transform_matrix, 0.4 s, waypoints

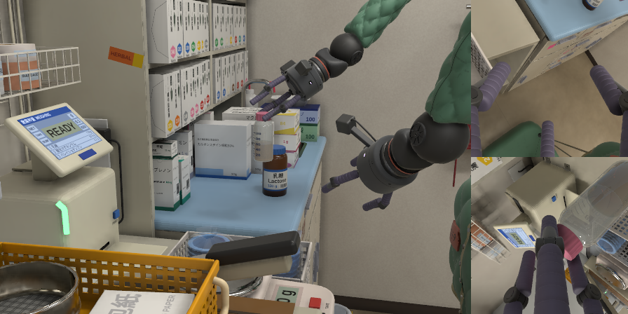R 587 -191 278, 74 41 -53, -46 -26 -85, 40. L 380 56 188, 49 -68 -54, -14 -67 73, 83. Camera 368 982 473, 22 -94 -25, -97 -23 -1
right matrix: 0.485 -0.464 0.741 0.587 -0.874 -0.264 0.407 -0.191 0.007 -0.846 -0.533 0.278; gripper: 0.040
left matrix: 0.859 -0.142 0.492 0.380 0.280 -0.674 -0.684 0.056 0.428 0.725 -0.539 0.188; gripper: 0.083

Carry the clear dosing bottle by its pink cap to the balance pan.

right matrix: 0.714 -0.366 0.597 0.579 -0.700 -0.379 0.605 -0.023 0.005 -0.850 -0.527 0.280; gripper: 0.000
left matrix: 0.859 -0.141 0.491 0.381 0.280 -0.675 -0.683 0.056 0.428 0.724 -0.540 0.188
